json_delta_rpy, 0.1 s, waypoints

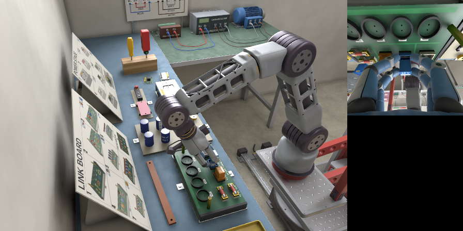R 755 56 74, -51 0 -86, 0 -100 0, 21, tips 18 -18 147, 18 19 147, -18 20 147, -18 -20 147. Base. Camera 1037 591 715, -23 -75 -62, -96 29 0

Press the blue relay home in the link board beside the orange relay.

{"arm": {"position": {"x": -0.2, "y": 0.2, "z": 0.6}, "rotation": {"roll": 0.3, "pitch": 0.1, "yaw": 0.1}, "grip": 0.16, "thumb": {"thumb_x": 0.0, "thumb_y": -0.2, "thumb_z": 0.0}, "index": {"index_x": 0.0, "index_y": 0.0, "index_z": -0.5}, "middle": {"middle_x": 0.0, "middle_y": -9.1, "middle_z": -2.4}, "ring": {"ring_x": 0.0, "ring_y": 9.5, "ring_z": -3.0}}, "base": {"forward": -0.2, "left": -0.4, "turn_left": 0.0}}
